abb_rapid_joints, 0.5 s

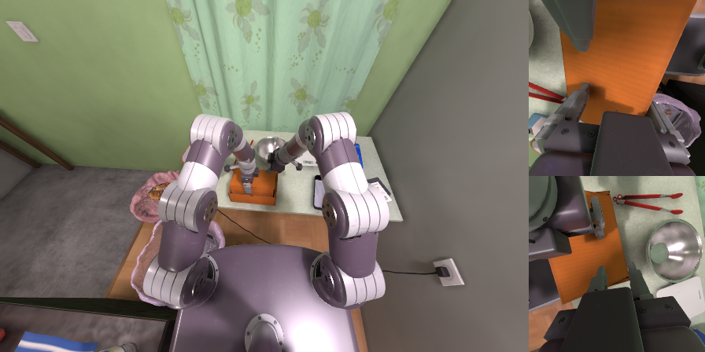R joints -11 38 21 91 68 19 -136, 540 -26 896, 31 37 -88, 95 -16 27, 40. L joints -16 49 8 96 0 23 -81, 489 69 842, 7 -2 -100, -99 12 -7, 94. Torso joints 707. Base. Head 0 55. Camera 14 0 1572, 57 0 -82, 0 -100 0
T_ROB_R: MoveAbsJ [-11.0,37.6,21.2,90.7,68.4,19.1,-136.4], vmax, fine, tool0;
T_ROB_R: g_MoveTo 39.9;
T_ROB_L: MoveAbsJ [-15.7,49.4,7.7,95.6,-0.2,23.0,-80.9], vmax, fine, tool0;
T_ROB_L: g_MoveTo 94.0;
Set_torso [706.6];
Set_base [0.0,0.0,0.0];
Set_head [0.0,54.9];

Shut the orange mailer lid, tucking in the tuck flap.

T_ROB_R: MoveAbsJ [-13.0,25.2,41.8,89.3,88.5,16.8,-155.2], vmax, fine, tool0;
T_ROB_R: g_MoveTo 32.0;
T_ROB_L: MoveAbsJ [-15.7,50.0,7.6,95.0,0.2,23.8,-81.5], vmax, fine, tool0;
T_ROB_L: g_MoveTo 93.7;
Set_head [0.1,54.8];
